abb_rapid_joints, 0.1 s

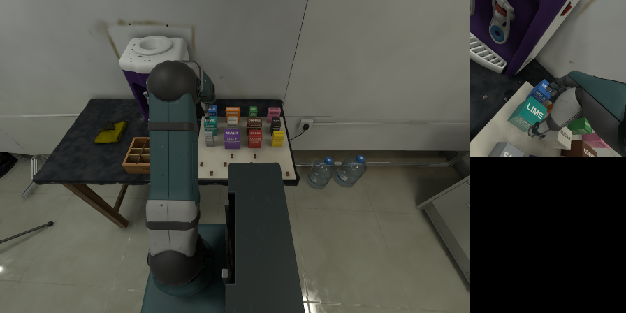R joints 91 40 90 13 0, 68 -656 902, 0 0 -100, -1 -100 0, 83, tips 15 -2 125, 24 96 126, 7 96 125. Torso joints 588. Base. Head -90 52. Camera -56 98 1533, 0 -61 -79, -100 0 0
MoveAbsJ [90.8,39.8,89.8,13.4,-0.2], vmax, fine, tool0;
g_MoveTo 82.9;
Set_thumb [14.8,-1.9,124.6];
Set_index [23.6,95.9,125.5];
Set_middle [6.8,96.1,125.5];
Set_torso [588.0];
Set_base [0.0,0.0,0.0];
Set_head [-89.9,52.1];

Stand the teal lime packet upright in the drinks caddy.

MoveAbsJ [90.6,39.8,89.8,13.4,0.0], vmax, fine, tool0;
Set_thumb [14.8,-2.0,124.8];
Set_index [23.7,96.2,125.5];
Set_middle [6.8,95.8,125.7];
Set_base [-0.9,0.0,0.0];
Set_head [-89.8,52.1];
